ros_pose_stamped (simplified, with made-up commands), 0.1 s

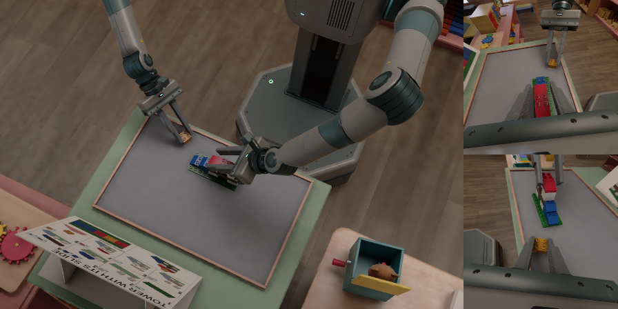R 548 -260 810, 28 68 -68, 93 -38 0, 30. L 606 -119 880, -1 -73 -69, -100 1 0, 45. Base. Camera 1205 196 2365, -39 -17 -91, -43 90 1
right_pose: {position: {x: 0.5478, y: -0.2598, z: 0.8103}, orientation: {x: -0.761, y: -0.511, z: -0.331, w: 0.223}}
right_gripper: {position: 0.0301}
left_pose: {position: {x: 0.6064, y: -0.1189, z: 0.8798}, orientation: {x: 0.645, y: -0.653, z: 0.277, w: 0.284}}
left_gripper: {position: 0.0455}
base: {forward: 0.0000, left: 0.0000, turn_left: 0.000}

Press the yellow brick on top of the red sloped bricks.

right_pose: {position: {x: 0.5477, y: -0.2598, z: 0.8101}, orientation: {x: -0.761, y: -0.511, z: -0.331, w: 0.223}}
right_gripper: {position: 0.0003}
left_pose: {position: {x: 0.6064, y: -0.1191, z: 0.9121}, orientation: {x: 0.645, y: -0.653, z: 0.277, w: 0.283}}
